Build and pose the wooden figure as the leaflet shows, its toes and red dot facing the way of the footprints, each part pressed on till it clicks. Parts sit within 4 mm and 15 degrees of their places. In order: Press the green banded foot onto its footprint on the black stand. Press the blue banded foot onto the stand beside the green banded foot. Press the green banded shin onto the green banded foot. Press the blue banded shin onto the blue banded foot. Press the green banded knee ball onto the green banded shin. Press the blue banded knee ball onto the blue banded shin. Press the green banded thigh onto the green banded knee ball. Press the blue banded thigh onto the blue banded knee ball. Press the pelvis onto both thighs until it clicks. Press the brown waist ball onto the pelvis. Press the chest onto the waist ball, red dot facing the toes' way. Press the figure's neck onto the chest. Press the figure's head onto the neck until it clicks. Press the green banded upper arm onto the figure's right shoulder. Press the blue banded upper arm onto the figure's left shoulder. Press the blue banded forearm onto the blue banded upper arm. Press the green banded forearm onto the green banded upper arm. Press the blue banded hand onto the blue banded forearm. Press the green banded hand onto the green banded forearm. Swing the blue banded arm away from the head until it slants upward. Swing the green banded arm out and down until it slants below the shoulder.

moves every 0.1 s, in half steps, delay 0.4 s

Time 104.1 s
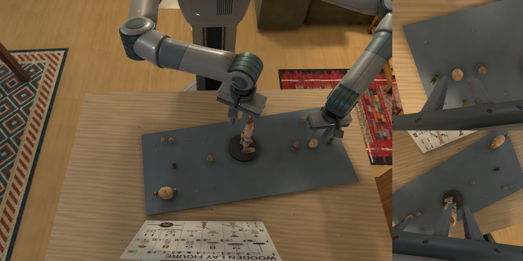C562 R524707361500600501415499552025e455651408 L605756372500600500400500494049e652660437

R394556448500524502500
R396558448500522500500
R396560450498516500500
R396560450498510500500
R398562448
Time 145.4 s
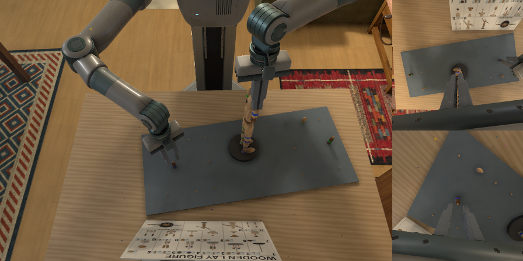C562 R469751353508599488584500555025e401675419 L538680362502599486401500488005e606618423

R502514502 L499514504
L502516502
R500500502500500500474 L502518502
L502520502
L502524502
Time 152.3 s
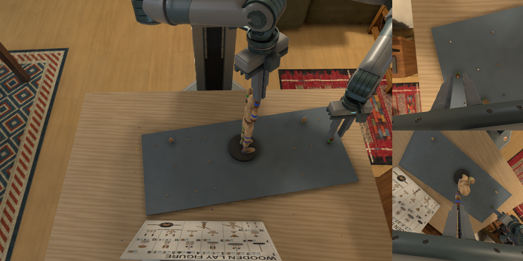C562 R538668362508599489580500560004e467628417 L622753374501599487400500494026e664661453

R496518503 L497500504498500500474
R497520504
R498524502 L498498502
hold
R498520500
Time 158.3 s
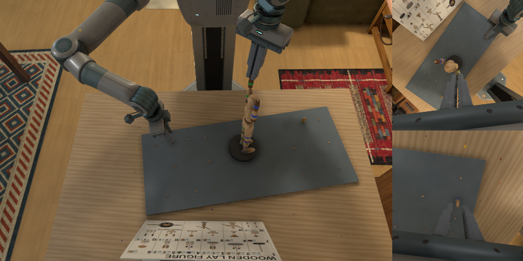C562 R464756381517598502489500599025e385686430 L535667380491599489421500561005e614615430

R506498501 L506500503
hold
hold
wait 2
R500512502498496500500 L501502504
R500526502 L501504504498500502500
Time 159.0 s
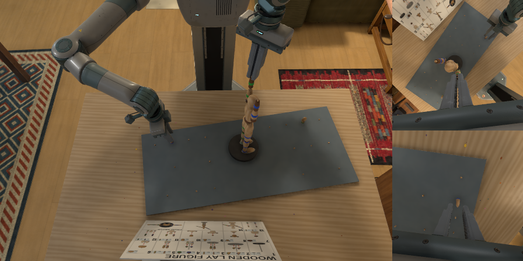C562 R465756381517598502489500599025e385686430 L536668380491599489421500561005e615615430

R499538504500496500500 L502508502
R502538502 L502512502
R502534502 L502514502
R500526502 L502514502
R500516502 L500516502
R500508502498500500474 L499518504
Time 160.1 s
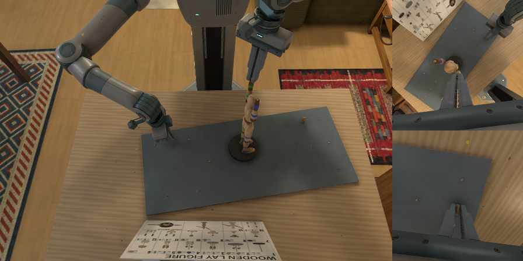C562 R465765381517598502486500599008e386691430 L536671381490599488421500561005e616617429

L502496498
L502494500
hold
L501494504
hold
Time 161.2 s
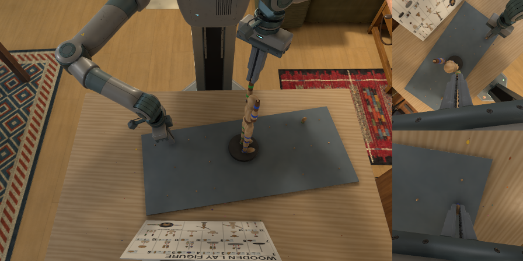C562 R465766381517598502486500599008e386691430 L536671380490599488421500561005e616617429

L500498502
hold
hold
hold
hold
L502498502500500500521
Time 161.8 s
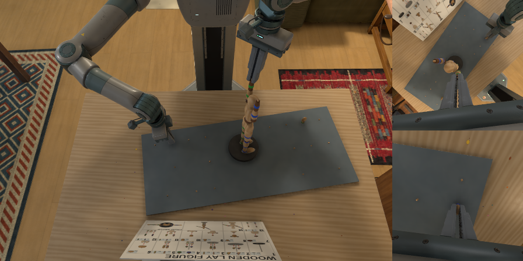C562 R465766381517598502486500599008e386691430 L536671381490599488421500561005e617617429

hold
hold
hold
hold
R500494502 L501492504
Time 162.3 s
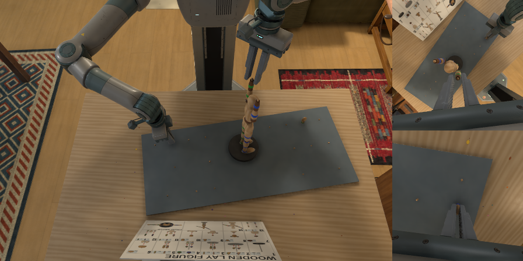C562 R465766381517598502486500599008e386691430 L536671380490599488421500561026e616617429

R500486502 L501482506
R502474500 L506478513
R506464501 L514482520
R518452500 L528498532498506500500
R533442496 L545518540498514500500
R549426492 L563542544500522502500
R564410488 L577566544500528502500
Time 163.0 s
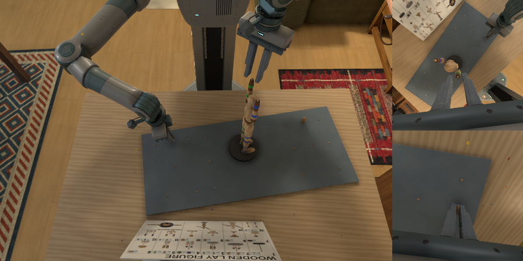C562 R465763381517598502487500599008e386690430 L536669381491599488421500561026e616617430

R575396486 L583584541502532500500
R576390486 L584594535500532500500e587572526
R576386486 L581600529500530500500e581572527
R572384487 L578602522500526500500
R568384487 L576604520500524500500
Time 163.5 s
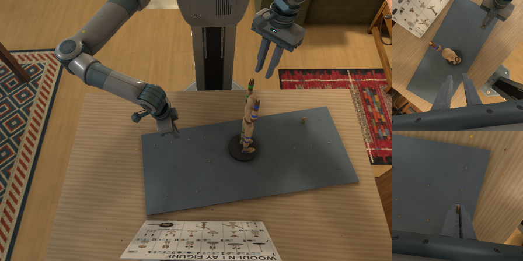C562 R473749379517598502487500599008e390684426 L547676389488599488430500571026e628621434

R568384487 L575606516500524500500
R568382487 L575608512500524500500
R568382487 L575608510500524500500e558574538
R566382486e579426480 L575606510500522500500
R566384486 L575606510500522500500
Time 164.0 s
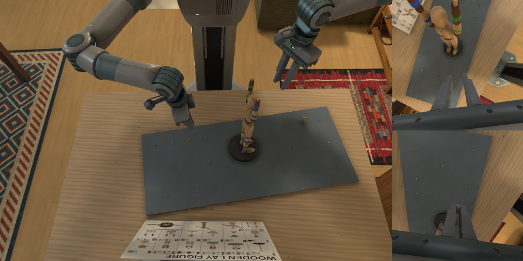C562 R489725375517598503486500599008e404672417 L564698394486599491446500584026e647637440

R566382486 L573606512500524500500
R569384485 L573606512500526500500
R573386483 L573606514500526500500
R575390484 L571608513498528500500e531550542
R579394482498502500500 L567606515498528500500
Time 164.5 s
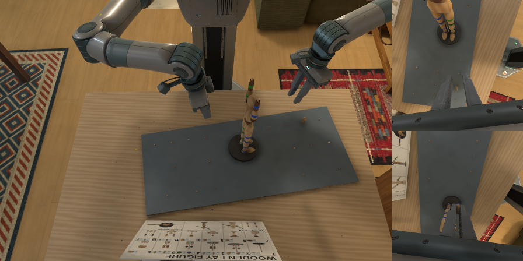C562 R504701372517599503486500599008e419656412 L581721395484599494461500592026e659653449

R583396481 L558602516498526500500
R585406481 L543588514500520500500
R585420481 L525570509500512500500
R577442484 L511546506
R560462486 L501522504498502500500
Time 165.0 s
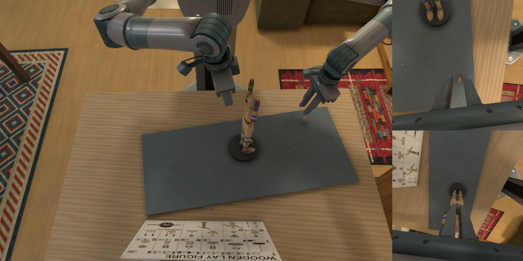C562 R520677367517598503487499599008e440642412 L596744398483598497480500598026e667665458

R541484491
R523500497
R510506499
hold
hold
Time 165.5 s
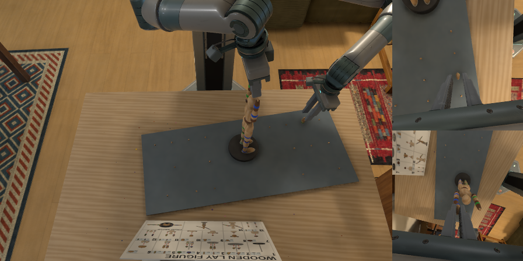C562 R537664363517599503487499599008e467632416 L601757399482598498488500599026e669671461

L500498502
L500498502
hold
hold
hold
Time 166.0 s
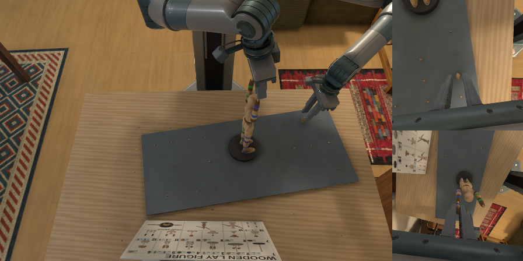C562 R539664362517598502487500599008e472632417 L601757399482598498488500599026e669671462

R493500505 L496498501
R491500505 L494496501
hold
R493498505 L496496501
hold
hold
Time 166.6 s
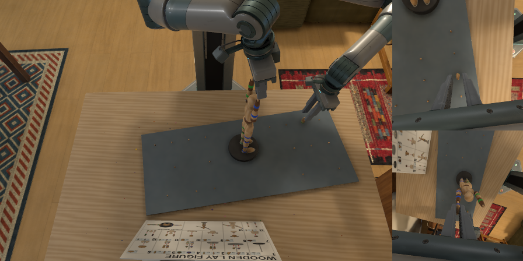C562 R539665363517599502487500599008e472632417 L601757399482598498488500599026e669671462

hold
R497500504 L498512502500498500500
R497504504500498500500 L498526502500496500500
R497508504 L498538502
R497512504 L500540502500496498500
R497514504 L498534502
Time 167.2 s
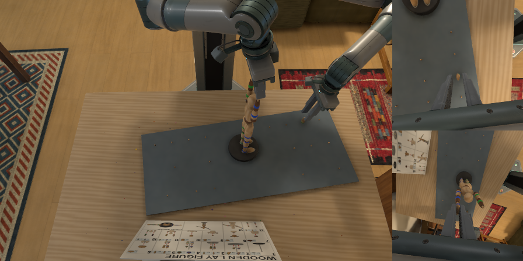C562 R539665363517599502487500599008e471632417 L600756399482598498488500599026e669671461

R496514503 L498524502
R496516503 L497516504500500500500
R497518504 L498508502500500500474
R497520504
R497524504
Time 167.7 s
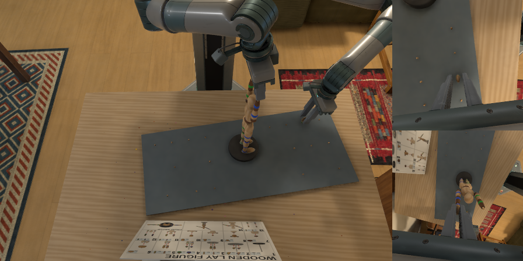C562 R539666363517599502487500599008e470633416 L600764399483599498485500599026e668674460

R498524502
hold
R498508502
R497496504
R497492504
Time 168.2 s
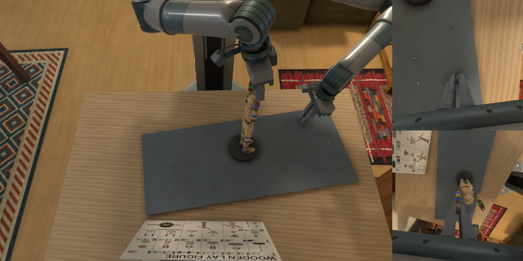C562 R539668363518598501486501599008e468634415 L600766399483599498485500599009e668674459

hold
L500500502
L500500502498500500500
hold
hold
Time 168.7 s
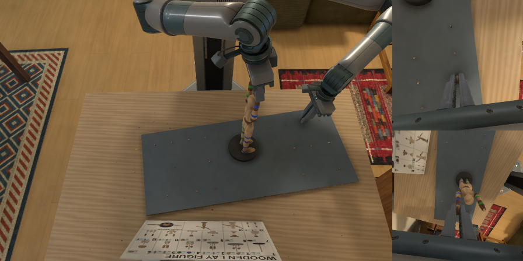C562 R539668363517598503486500599008e469634415 L600766399483599498485499599009e668674459

R497498504
hold
hold
hold
hold
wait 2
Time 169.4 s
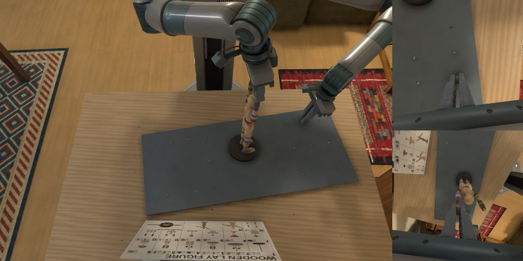C562 R539668363517599502486500599008e469634415 L600766399483598498485500599009e668674460

hold
R497498504500500500518
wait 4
R497492504 L498494502
R496480503500502500500 L500484502
R491474505500508500500 L496474501
R487476506500516502500 L494466503
R479488507499526504500 L482456502
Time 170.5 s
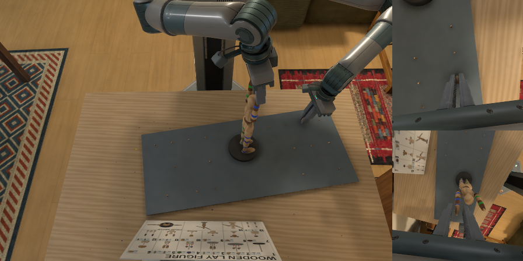C562 R539668363517599503486500599026e469634415 L600766399483598497485500599009e668674460

R473498505499536504500 L470444500
R467508502499542504500 L456426494
R462514501499544504510 L444408493
R458520499501544504500 L437394490e473454458
R454524496501546504500 L435386489e469448456
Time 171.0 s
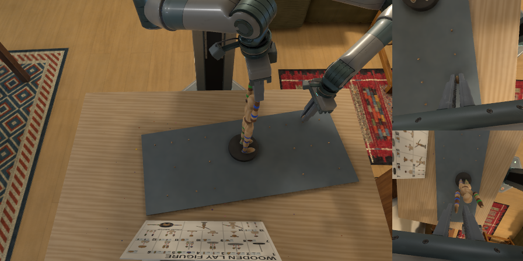C562 R537665363516599501497500600026e469631416 L599760399483598497485500599009e669673460

R453528492501546504500 L437384488e466442455
R451532488501546504500 L439382488
R448534483501544504500 L441382486
R446536481503544504500 L442380484
R447534477503544504500 L442380484
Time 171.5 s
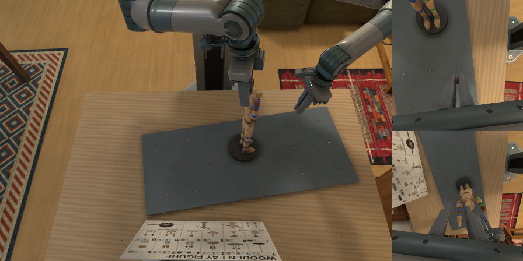C562 R529668362512599497529500596036e460632415 L588740396483599497485500599009e664666454

R447534475503546504500 L442380484500502500500e451438459
R447532471501546504500 L442382484e447434461
R448532469501546504500 L440382482e442432462
R450530467503544504500 L438382482e438436462
R452528467504544503500 L436382480500502500500e434436463
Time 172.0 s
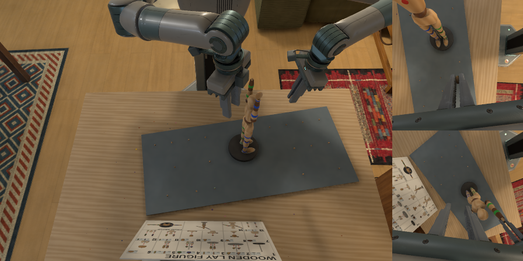C562 R519676357507600495559500581036e452635414 L576715393483599497485500599009e657654445

R454524468504544503500 L432386479e430438463
R456522470504546503500 L428388479e424438464
R459520472504546503500 L422392480e418440463
R465520475504546503500 L416398479e412442464
R470516480504542503500 L412410478e408446464
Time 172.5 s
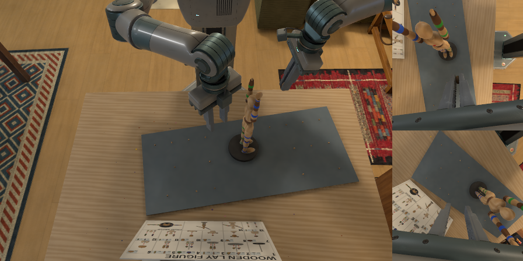C562 R508683350503600496582500557036e449638412 L563690388483599498487500599009e645639438

R474516484502540502500 L412424480e408454466
R479516489502534502500 L421444484e419466471
R485516492502526502500 L435464487e436478478
R490512497502516500500 L455484492
R496508499500508500500 L472498496
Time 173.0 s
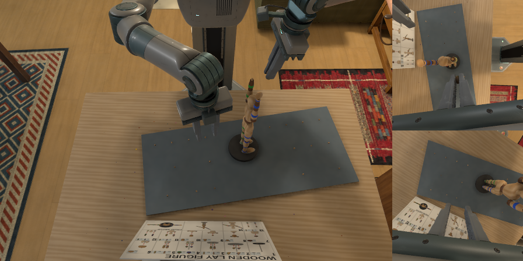C562 R501687344501600499596500527036e451640411 L546669383483599498487500599009e628626431

L486506500
R497500504
hold
hold
L499498504500502500500
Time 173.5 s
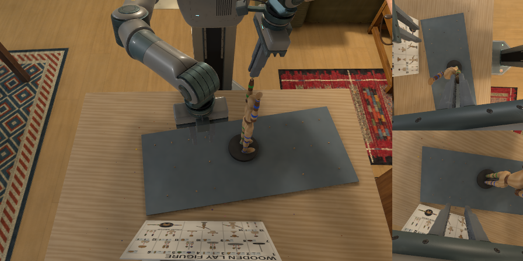C562 R499690342500600500599500513036e452642411 L536664381483599498487500599009e616621427

hold
hold
hold
hold
hold
R499498504
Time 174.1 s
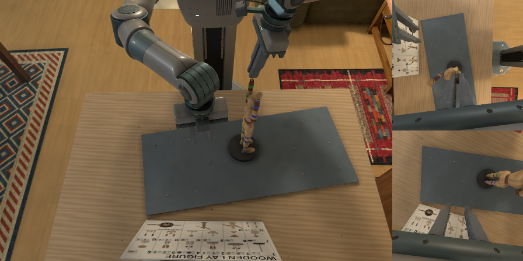C562 R499691342500600500599500512036e451642411 L535664381483599498488500599009e616621426

L497500504
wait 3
L499500504500496502500
L499504504500494502500
L499508504
L499510504500496500500
L497512504
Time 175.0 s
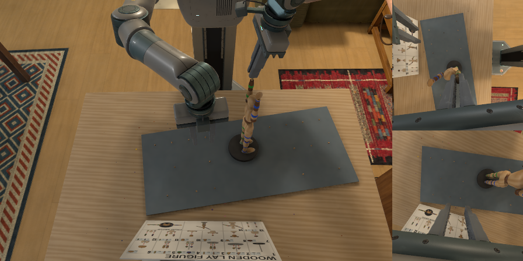C562 R499690342500600500599500512036e452642411 L535665381483599498488500599009e616621426

L497512504
L497516504
L498518502
L498520502
L498524500
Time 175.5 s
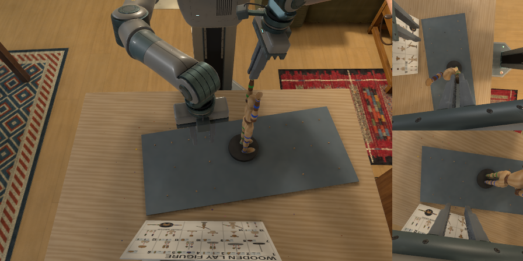C562 R499690342500600500599500512036e452642411 L536667381482598497485500599009e617622426

hold
hold
L500508500502500498500
L500494500
L500492500
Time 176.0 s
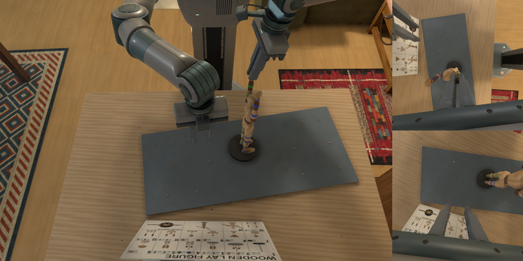C562 R499690342500600500599500512036e452642411 L535668381482598497485500599009e618623426

hold
hold
hold
hold
hold
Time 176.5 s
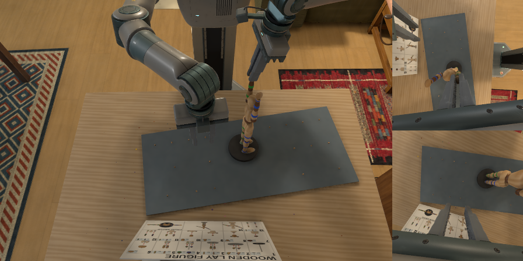C562 R499691342500600500599500512036e452642411 L535668380482598498485499599009e617623426

hold
L497498504
hold
hold
hold
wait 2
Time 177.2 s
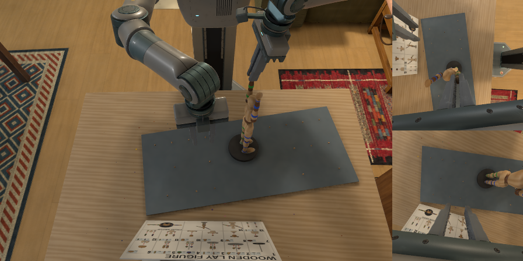C562 R499690342500600500599500512036e451642411 L535668381482598498485499599009e617623426

hold
hold
L497498504500500500518
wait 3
L500496502
L499486504500498500500
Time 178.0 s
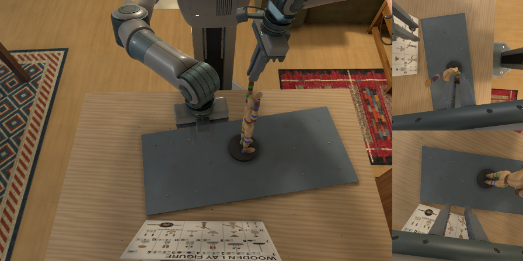C562 R499690342500600500599500512036e452642411 L535668381482598498485500599025e617623426

L501476504500494498500
L503474506500484498500
L507482507501474496500
L515492510501464496500
L523498511501458494500
R499498504 L530504516501454494500
L536508519503454494510
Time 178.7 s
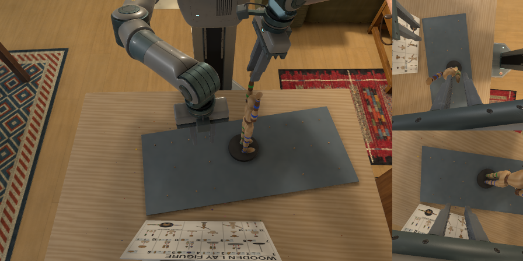C562 R499691342500600500599500512036e452642411 L536665381483598497481499598027e617622427

L546510522503454494500
R501496506 L551512527503454494500e535492529
R513486512 L558516532503452494500e540492533
R525472521 L564516535503452496500e546496536
R544450530496500499500 L569516539504452497500e550502537
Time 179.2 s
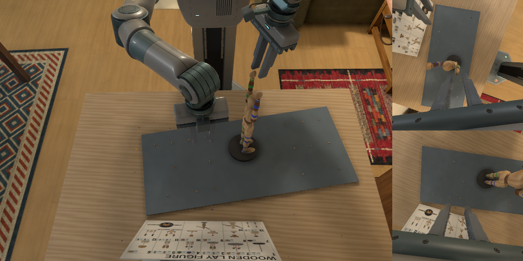C562 R499690342500600500599500512036e452642411 L541665383487599494453500588027e620619431

R556430536492500499500 L573514542504454497500e551506539
R564414539482500498500 L577514546504454497500e553508541
R566406537476500497500 L576514550504454497500e553508543
R566404537470500496500 L574512552504452497500
R568406537468500496500 L572508554506452497500
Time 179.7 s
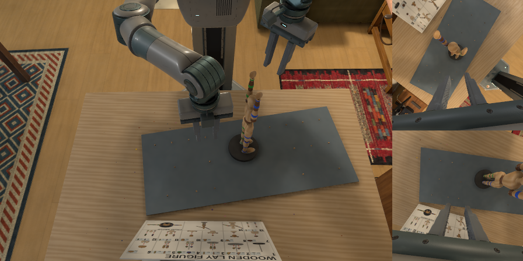C562 R503687344500600500599500512036e454640412 L553669389493599492426500567037e629617438

R573412540467500494500 L570506553506452497500
R579422541469500494500 L566504553506454497500
R583440545476500495500 L560502552506454497500
R581458545484500498500 L552500551506454499500
R568478539 L542498546506456499500e527504538
